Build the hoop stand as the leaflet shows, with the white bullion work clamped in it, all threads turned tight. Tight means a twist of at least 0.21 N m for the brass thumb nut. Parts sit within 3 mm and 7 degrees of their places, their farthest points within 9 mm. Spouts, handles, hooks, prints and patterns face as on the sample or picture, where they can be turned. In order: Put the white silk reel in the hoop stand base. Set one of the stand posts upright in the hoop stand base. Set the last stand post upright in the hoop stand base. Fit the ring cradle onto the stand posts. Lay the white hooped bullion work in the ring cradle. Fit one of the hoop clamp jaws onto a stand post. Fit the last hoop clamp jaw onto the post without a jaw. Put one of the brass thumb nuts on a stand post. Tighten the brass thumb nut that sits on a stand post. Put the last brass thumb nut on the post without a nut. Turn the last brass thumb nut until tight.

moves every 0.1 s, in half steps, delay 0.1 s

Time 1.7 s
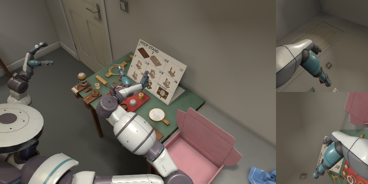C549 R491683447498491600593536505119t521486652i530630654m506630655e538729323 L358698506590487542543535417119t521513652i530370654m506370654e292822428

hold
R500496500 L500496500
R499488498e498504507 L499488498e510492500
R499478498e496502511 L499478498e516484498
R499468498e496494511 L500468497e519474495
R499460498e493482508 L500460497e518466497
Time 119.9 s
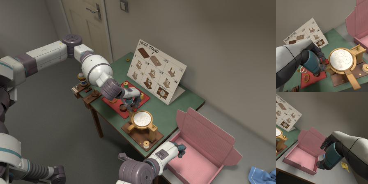C549 R531708341531594515570467564056t521520653i530596655m506596654e445676213 L488740436500600499432499426015t522461653i534426655m509425654e400687508

L500510500
L500510500
L500510500
L500510500e500498500
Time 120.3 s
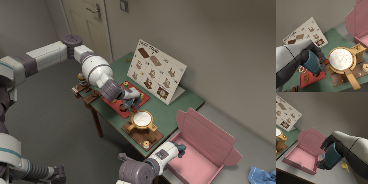C549 R531708341531594515570467564056t521520653i530596655m506596654e445676213 L489742436499600499432499426015t522461653i534426655m509425654e400688508

L500510500
L500508500
L497510500
L499510498
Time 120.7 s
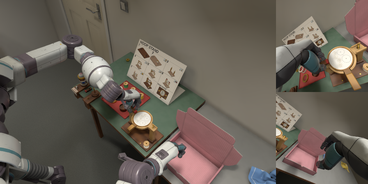C549 R531708341531594515570467564056t521520653i530596655m506596654e445676213 L489744436499600499432499426015t522461653i534426655m509425654e399689507

L500510500
hold
L500500500
hold
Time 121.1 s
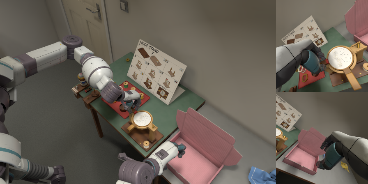C549 R531708341531594515570467564056t521520653i530596655m506596654e445676213 L488746436500600499432499426015t522462653i534426655m509426654e399689507

Lt500488497i499507498m500504499
L500500500
hold
hold
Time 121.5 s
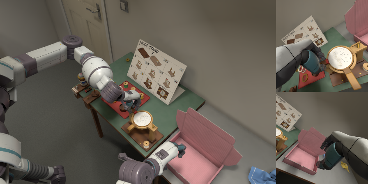C549 R531708341531594515570467564056t521520653i530596655m506596654e445676213 L488745436499600499432499426015t522462653i534427655m509425654e399689507

hold
Lt500492498i499504499m500503499
Lt500498500i500501500m500501500
Lt500501500i500499500m500499500
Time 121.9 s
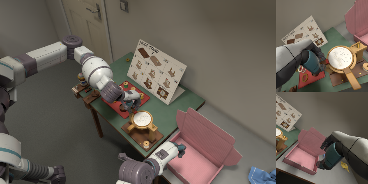C549 R531708341531594515570467564056t521520653i530596655m506596654e445676213 L488745436500600499432499426016t522462654i534426655m509425654e399689507

hold
Li500499500m500498500
Lt500501500i500499500
Lt500503500i500497500m500496500
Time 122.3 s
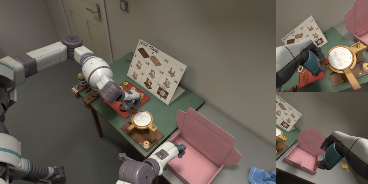C549 R531708341531594515570467564056t521520653i530596655m506596654e445676213 L488745436500600499432499426019t522464654i534425655m509424654e399689507

Lt500507499i500491499m500491500
Lt500505499m500490500
Lt500501500i500495500
Lm500499500
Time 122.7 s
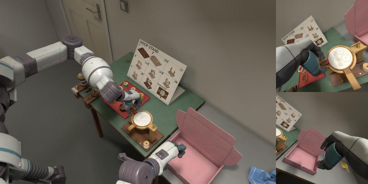C549 R531708341531594515570467564056t521520653i530596655m506596654e445676213 L488746436500600499432499426032t522469653i534417654m509415654e399689507

Lm500502500
hold
hold
L500474500
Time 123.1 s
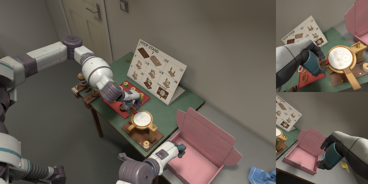C549 R531708341531594515570467564056t521520653i530596655m506596654e445676213 L488745436500600499432499426031t522468653i534417655m509416654e399689507

L500448500
L501434502
L500446500e507470502
L500466500
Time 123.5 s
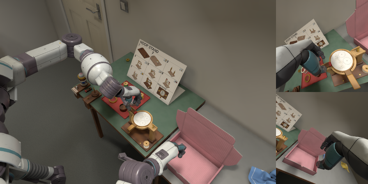C549 R531708341531594515570467564056t521520653i530596655m506596654e445676213 L488736436500600499432499426030t522468653i534417655m509416654e400686508

hold
L500502500
hold
hold
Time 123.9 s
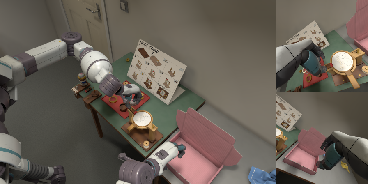C549 R531708341531594515570467564056t521520653i530596655m506596654e445676213 L489733436500600499432499426030t522468653i534417655m509416654e400683508

Lt499501500i499497500m500501500
Lt499511502i497486503m499509495
Lt499527502i495473502m498526473
Lt501535500i491463499m499527453
Lt501534497i494467496m499517449
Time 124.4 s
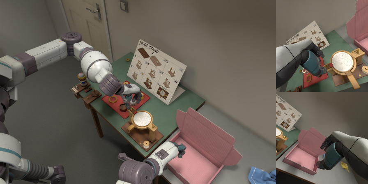C549 R531708341531594515570467564056t521520653i530596655m506596654e445676213 L488733436500600499432499426048t521485656i531397658m508435638e400683508

Lt501523496i496481496m501505470
Lt500512497i496492497m501500486
Li496498499m501500494
hold
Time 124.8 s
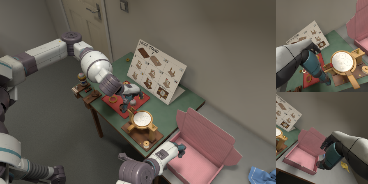C549 R531708341531594515570467564056t521520653i530596655m506596654e445676213 L488733436500600499432499426083t522512652i525372653m508446597e400683508

hold
hold
L486500511501500502500t500494501i500501500
L473502523t500490501i500504501
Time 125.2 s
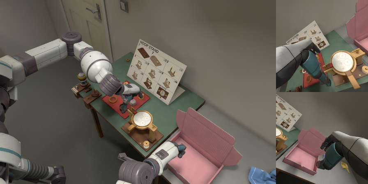C549 R531708341531594515570467564056t521520653i530596655m506596654e445676213 L488733436500600499432499426085t522513652i522371653m508445593e400683508

L456508538501502502500t500488501i500507501
L445516550502502503500t500488500i500509501
L430524560504502505500t500489500i500510501e420494541
L422530567505504506500t500489500i500510500e408492545
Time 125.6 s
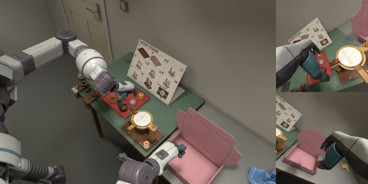C549 R531708341531594515570467564056t521520653i530596655m506596654e445676213 L479735444498600501432499427066t522499653i522380654m508445593e392684513

L418532570505504506500t500492500i500510500e399490542
L418536570505504506500t500492500i500511500e395494537
L418534570506502505500i500506500e393490534
L416540571506504505500i499506500e391490528
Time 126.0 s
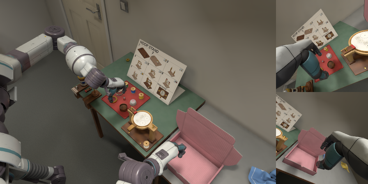C549 R531707341531594515570467564056t521520653i530596655m506596654e445676213 L463742458494600504430499429049t522488653i522393654m508445593e372682522

L418538570506504505500t500498500i500503500e388486525
L419538572505504506500t500492500i501509500m500500498e388484518
L418540570505502506500t499500500i500502500m500501500e390482514
L416540571506502505500m500500501
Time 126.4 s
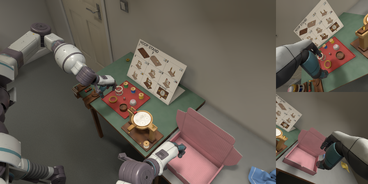C549 R531708341531594515570467564056t521520653i530596655m506596654e445676213 L444751475490599509428499431039t522482653i522401654m508445592e344678527

L418542570506504505500
L418540570506504505500
L418542570506504505500
L418542570506502505500
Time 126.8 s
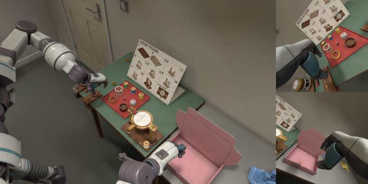C549 R531708341531594515570467564056t521520653i530596655m506596654e445676213 L428759489487598514426500433043t521486653i521398654m508445593e323674527

L419544569505502504500
L421544568505504504500
L429542562505504504500
L437538553504502505500
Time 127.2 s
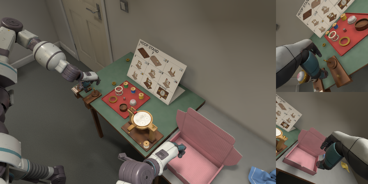C549 R531708341531594515570467564056t521520653i530596655m506596654e445676213 L414767501485597518425501434043t521486653i521398654m508445593e309670525

L450534540
L463530531501500502500
L481518517
hold
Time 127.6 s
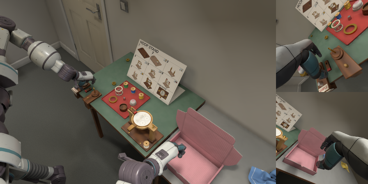C549 R531708341531594515570467564056t521520653i530596655m506596654e445676213 L404773509483597519424500435043t521486653i521398654m508445593e300665523

hold
hold
L500502500
L500508500502502499500
L500512500
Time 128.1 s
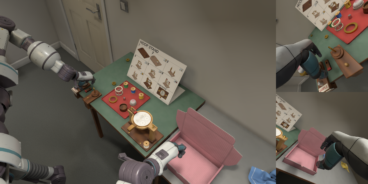C549 R531708341531594515570467564056t521520653i530596655m506596654e445676213 L404774510484597520424501435043t521486653i521398654m508445593e299665523

L500514500502502499500
L500512500
L498512501500502497500
L498512501
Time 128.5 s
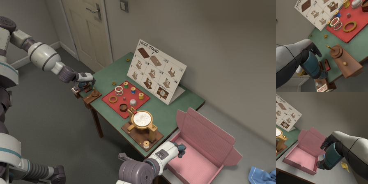C549 R531708341531594515570467564056t521520653i530596655m506596654e445676213 L404776510485597520423501436044t521486653i521398654m508445593e300666523

L498512501502502499500
L499512498
L500512500500502500500
L500512500
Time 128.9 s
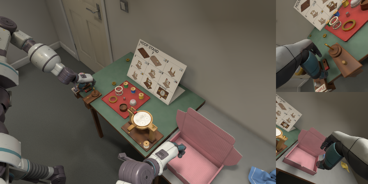C549 R531708341531594515570467564056t521520653i530596655m506596654e445676213 L404779510486597521423502437044t521486653i521398654m508445593e300667523

L500512500
L500512500
L500512500
L500512500
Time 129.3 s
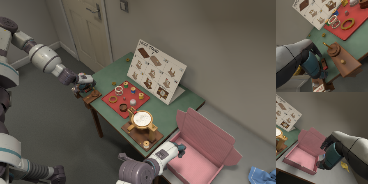C549 R531708341531594515570467564056t521520653i530596655m506596654e445676213 L404781510486597521422502437044t521486653i521398654m508445593e301668523

L500514500
L500512500
L500508500
L500500500
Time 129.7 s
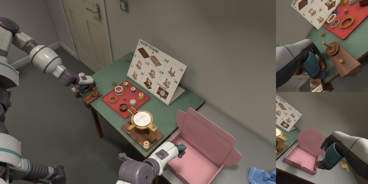C549 R531708341531594515570467564056t521520653i530596655m506596654e445676213 L404783510486597521422502437044t520486653i521398654m508445593e302669523

Lt502500500
hold
Lt501500500
hold
Lt501499501
Lt500497500i500502500
Lt500495500i500505500
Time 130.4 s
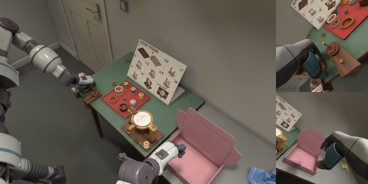C549 R531708341531594515570467564056t521520653i530596655m506596654e445676213 L404783510486597521422502437044t521486653i521398654m508445593e302669523

Li500505500
Lt500495500i500505500
Li500505500
Lt500496500i500505500
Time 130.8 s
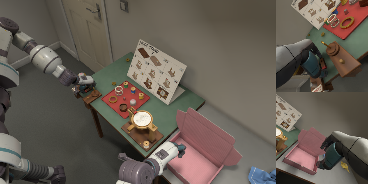C549 R531708341531594515570467564056t521520653i530596655m506596654e445676213 L404783510486597521422502437036t521482653i521404654m508445593e302669523

Lt501496500i501505500
Lt501496500i501504500
Lt501496500i501504500
Lt501500500i500501500
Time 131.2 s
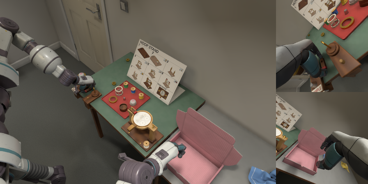C549 R531708341531594515570467564056t521520653i530596655m506596654e445676213 L404783510486597521422502437031t521479653i522409655m508445593e302669523

Lt501496500i500504500m500500498
Lt501491499i500508499m500501496
Lt501489499i501510499
Lt501488498i501511498m500500496
Lm500500496
Lm500500496
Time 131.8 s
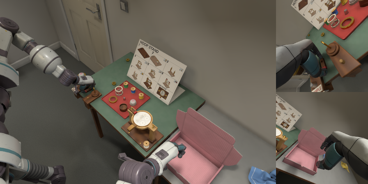C549 R531708341531594515570467564056t521520653i530596655m506596654e445676213 L404783510486597521422502437029t521478653i522410655m509446589e302669523

Lm500500496
hold
L500490500m500500496
L500472500502502499500
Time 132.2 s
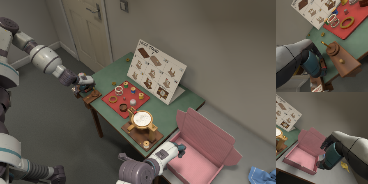C549 R531708341531594515570467564056t521520653i530596655m506596654e445676213 L404783510486597521422502437029t521478653i522410655m509446584e302669523

L502450496502504496500t501488499m500500496
L507436490502508496500
L520424477504516492500
L533420465504526489500m500498499
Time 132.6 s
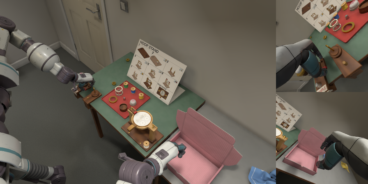C549 R531708341531594515570467564056t521520653i530596655m506596654e445676213 L405775509488597522421504439029t521477653i522410655m509446580e298665522

L545422453505532484500
L553430447505534484500
L558440441507534482500
L564446436505534481500
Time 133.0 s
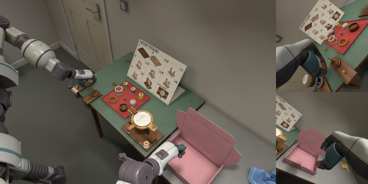C549 R531708341531594515570467564056t521520653i530596655m506596654e445676213 L415757499504596528410516459030t521477653i522410655m509444579e294661521

L568454434503534480500
L570458434501534482500
L571462431502536483500
L574464429503536485500
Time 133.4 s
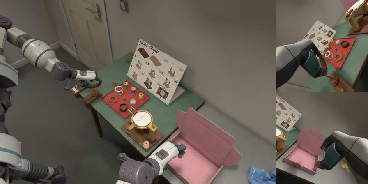C549 R531708341531594515570467564056t521520653i530596655m506596654e445676213 L427749487521594528406527479030t521477653i522410655m509444579e298663522

L577468429502534486500
L578472428500532490500
L578474428501532494500e572532515
L581476428500532497500e587526515
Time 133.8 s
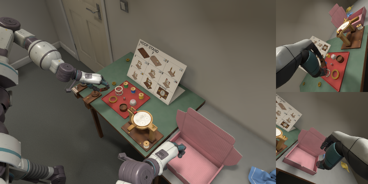C549 R531708341531594515570467564056t521520653i530596655m506596654e445676213 L443742472535591523406535502030t521477653i522410655m509444579e308669525

L581478428502532499500
L583480427502530503500
L581482425505528506500
L584482426504528509500
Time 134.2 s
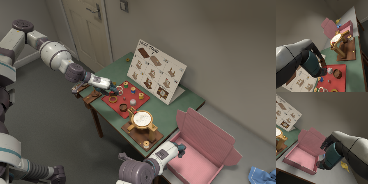C549 R531708341531594515570467564056t521520653i530596655m506596654e445676213 L461737456539591516409534525030t521477653i522410655m509444579e333676528

L584484426506528511500e630504496
L586486425507526512500e638492490
L585488423508526514500
L585490423509526516500
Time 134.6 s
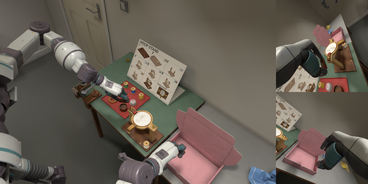C549 R531708341531594515570467564056t521520653i530596655m506596654e445676213 L478734440534593514413525543030t521477653i522410655m509444579e360676526

L585492423509526516500
L585494423511526514500e640470456
L583496424511526514500e632466449
L583498424510526513500e625468443
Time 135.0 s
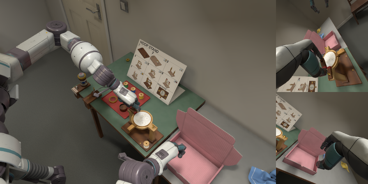C549 R531708341531594515570467564056t521520653i530596655m506596654e445676213 L492733427527595515420514558030t521477653i522410655m509444579e381673520

L577502429506522511500e609478442
L570508437504516509500e594488446
L555514450504510505500e570498454
L542518463501506502500
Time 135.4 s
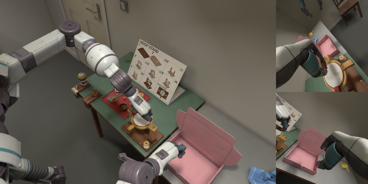C549 R531708341531594515570467564056t521520653i530596655m506596654e445676213 L507734412521596516429504570030t521477653i522410655m509444579e404667508

L524514479500502500500
hold
hold
hold
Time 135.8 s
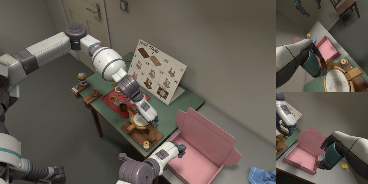C549 R531708341531594515570467564056t521520653i530596655m506596654e445676213 L513737407520597517430502572030t521477653i522410655m509444579e412668503

hold
L502502499
L503504500
L504508502500500497500
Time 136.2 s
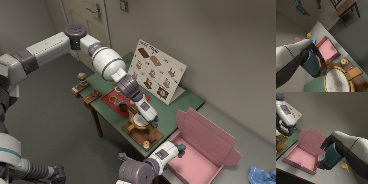C549 R531708341531594515570467564056t521520653i530596655m506596654e445676213 L513737407520596517430502572030t521477653i522410655m509444579e411669503

L505510504
L504512502
L503510500
L502508499t500488498i502511498
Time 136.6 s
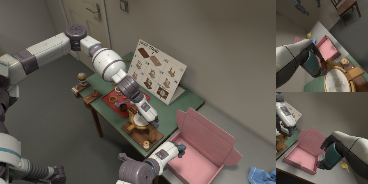C549 R531708341531594515570467564056t521520653i530596655m506596654e445676213 L514738407522596517430503572030t521477653i522410655m509444579e411670503

L502508499
L500508500
L498508501
L498508501
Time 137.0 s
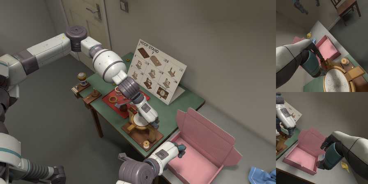C549 R531708341531594515570467564056t521520653i530596655m506596654e445676213 L514740407522596517430503572030t520477653i523410655m509444579e411671503

L500510500
L500512500
L500512500
L500512500
